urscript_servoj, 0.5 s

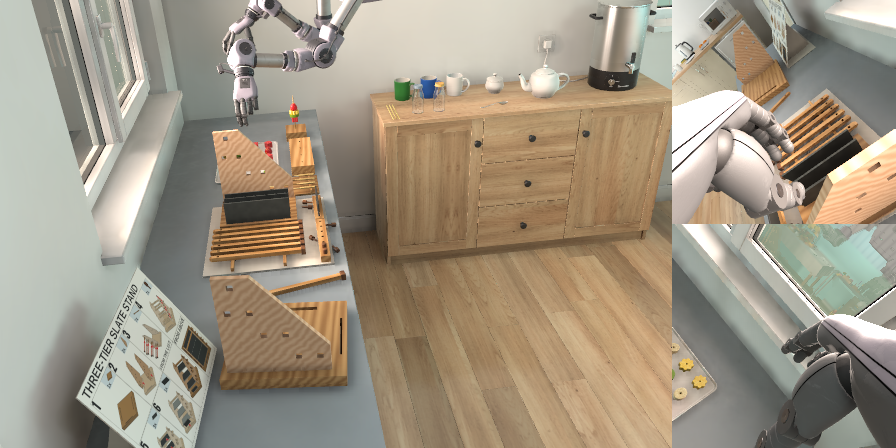R joints -6 1 139 0 -91 0, 401 -276 396, 8 -2 -100, 100 0 8, 96, tips 15 -12 123, 26 105 124, 5 106 125, -16 106 122, -40 102 103. L joints 34 1 67 -33 -86 65, 611 376 342, 0 1 -100, -38 -93 0, 32, tips 15 -23 124, 23 -70 125, 5 -71 125, -11 -40 66, -27 -38 59. Torso joints 697. Base. Camera 1161 2336 1083, -35 -79 -50, -90 43 -6
servoj([-0.1037, 0.0209, 2.4215, 0.0039, -1.5954, 0.0025]) # right
rq_move(0) # right
set_thumb([0.015, -0.012, 0.123]) # right
set_index([0.026, 0.105, 0.124]) # right
set_middle([0.005, 0.106, 0.125]) # right
set_ring([-0.016, 0.106, 0.122]) # right
set_little([-0.040, 0.102, 0.103]) # right
servoj([0.5917, 0.0183, 1.1778, -0.5798, -1.5018, 1.1342]) # left
rq_move(169) # left
set_thumb([0.015, -0.023, 0.124]) # left
set_index([0.023, -0.070, 0.125]) # left
set_middle([0.005, -0.071, 0.125]) # left
set_ring([-0.011, -0.040, 0.066]) # left
set_little([-0.027, -0.038, 0.059]) # left
set_torso([0.697])
set_base([0.000, 0.000, 0.0000])

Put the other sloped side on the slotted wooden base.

servoj([0.5846, -0.0016, 1.1260, -0.6047, -1.4674, 1.1881]) # left
rq_move(183) # left
set_thumb([0.015, -0.027, 0.124]) # left
set_index([0.023, -0.066, 0.125]) # left
set_middle([0.005, -0.067, 0.125]) # left
set_ring([-0.012, -0.041, 0.065]) # left
